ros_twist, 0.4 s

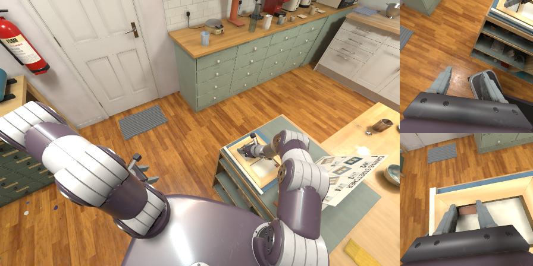R 579 -128 46, 46 46 -76, 70 -71 0, 45. L 235 306 212, 50 -28 -82, -50 -87 -1, 66. Base. Camera 14 18 925, 57 14 -81, 23 -97 0

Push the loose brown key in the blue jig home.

right_twist: {linear: {x: -0.001, y: -0.006, z: 0.030}, angular: {x: 0.23, y: -0.01, z: 0.17}}
right_gripper: {position: 0.045}
left_twist: {linear: {x: 0.000, y: 0.001, z: 0.000}, angular: {x: 0.00, y: 0.00, z: 0.00}}
left_gripper: {position: 0.066}
cmd_vel: {linear: {x: 0.000, y: 0.000}, angular: {z: 0.000}}
